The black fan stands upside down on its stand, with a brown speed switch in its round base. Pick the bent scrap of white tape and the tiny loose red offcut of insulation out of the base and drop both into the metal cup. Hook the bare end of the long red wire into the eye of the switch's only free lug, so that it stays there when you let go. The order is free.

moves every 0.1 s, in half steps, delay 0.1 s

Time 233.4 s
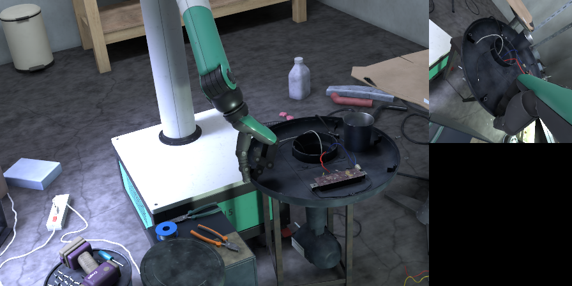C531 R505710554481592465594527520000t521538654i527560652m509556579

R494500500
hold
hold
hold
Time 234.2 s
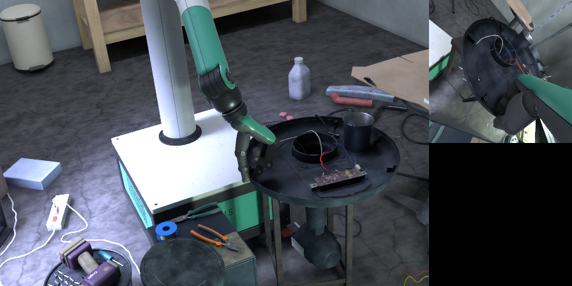C531 R505710554481592466594527520001t521538655i527563653m509556579

Rt500499500i500502500
Rt500498499i500503500
Rt500494499i498513501m500499505
R500500500t500494499i497520501m500500507
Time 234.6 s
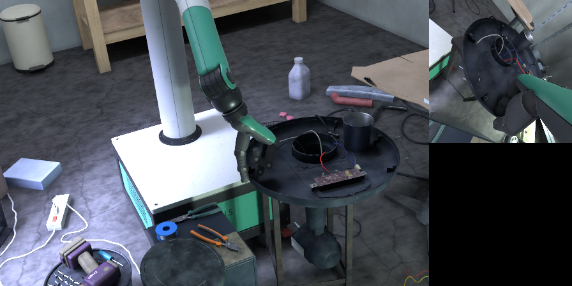C531 R504710554481592465594527520006t521535654i527568653m509555580

Rt500498499i496516501m500500507
Ri498507501m500500508
Rt500502500i499500501m500500503
Rm500500503
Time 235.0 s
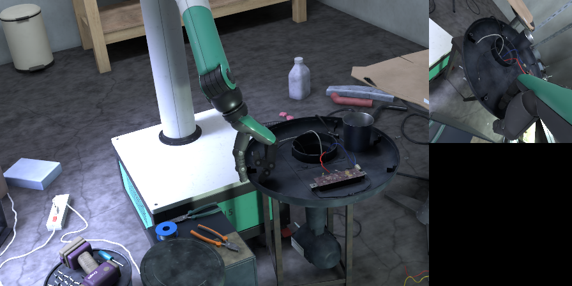C531 R505710554481592465594527520015t521533653i523583655m509555589

Ri500499500m500500503
Rm500500503
Rm500500502
Rm500500501
hold
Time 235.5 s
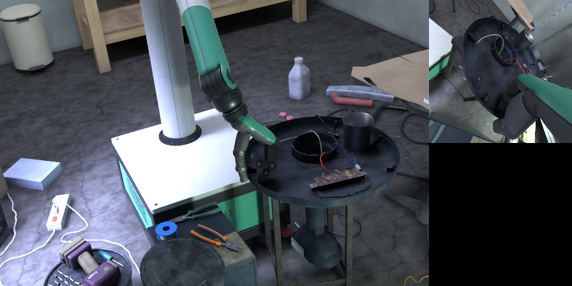C531 R505710554481592465594527520014t521534653i523582655m509555592

R500496500t500495500i499505500m500500501
R500488500t500490500i498510500
R500476500500500498500t500485500i498515500
R500464500t500484500i499516500
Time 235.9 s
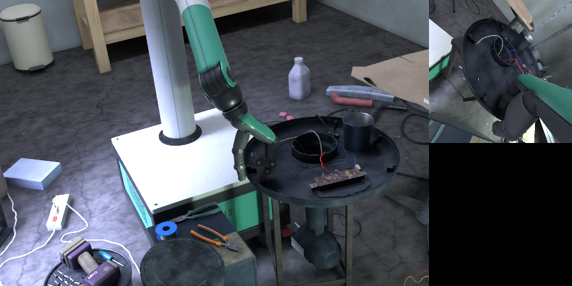C531 R505707554481592465594527520028t521525654i522592655m509555593

R498448500
R498428499
R494414500
R492402500500498500500
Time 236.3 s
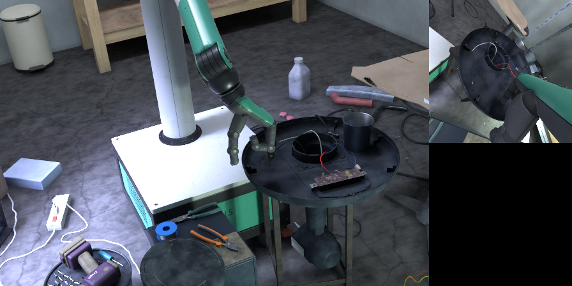C531 R504692554482592465594526520044t521514654i521602655m509555593

R492400500
R492408500
R494426500500502502500
R496446499
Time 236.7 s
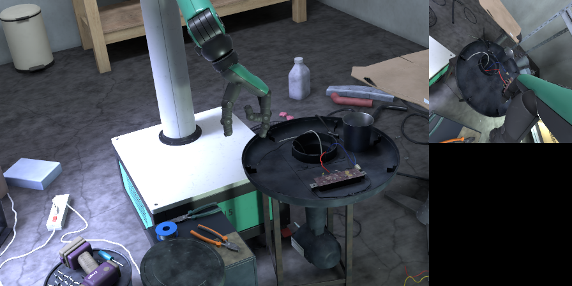C531 R502672554482592465594526520045t521514654i521602655m509555593

R498464499
R498486500500500502500
R500498500
hold
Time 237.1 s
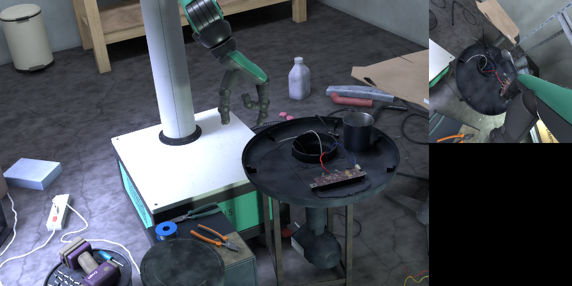C531 R502667554481592465594527520045t521514654i521602655m509555593

hold
hold
hold
hold
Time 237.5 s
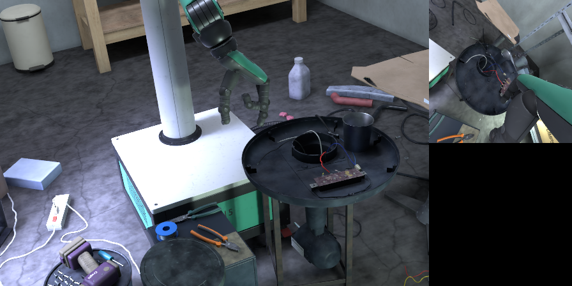C531 R502667554481592465594527520045t521514654i521602655m509555593

hold
hold
hold
hold
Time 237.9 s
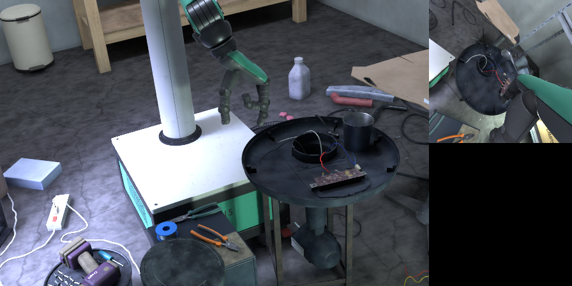C531 R502667554481592465594527520045t521514654i521602655m509555593

done
